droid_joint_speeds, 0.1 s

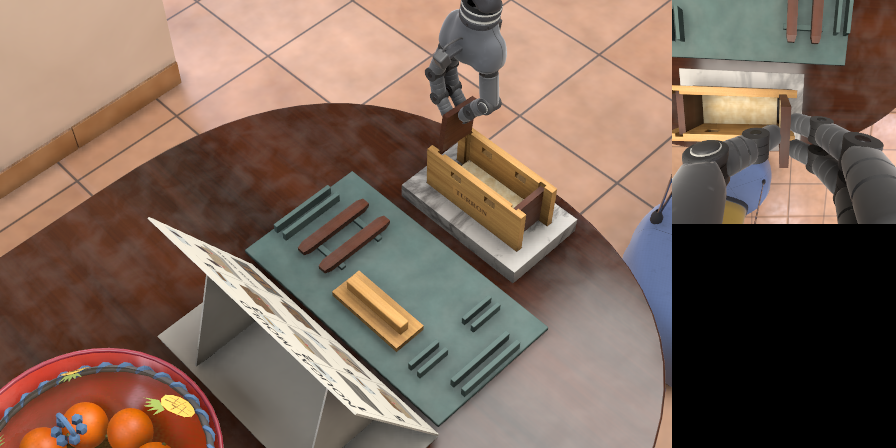R joints 114 26 -117 113 -67 6 -113, 719 -75 192, 12 -1 -99, 31 -95 5, 4, tips 0 -13 176, 15 13 178, -15 14 178. Torso joints 661. Camera 1317 983 1469, -21 -58 -79, -92 39 -5

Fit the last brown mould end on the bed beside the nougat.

[-0.03, -0.04, -0.02, -0.08, -0.04, 0.10, -0.03, 1.00, 0.000, 0.000, 0.000, 0.000, 0.000, 0.000, 0.000, 0.000, 0.000, 0.000]
